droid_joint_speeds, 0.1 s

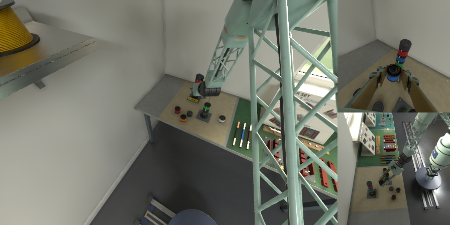R joints -28 49 117 -3 -35 0, 850 445 199, 65 38 -66, 51 -86 2, 48. Torso joints 230. Camera 47 247 873, 56 31 -77, 48 -87 0

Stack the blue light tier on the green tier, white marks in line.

[0.32, -0.10, 0.02, -1.36, -0.01, 0.56, 0.77, 0.000]
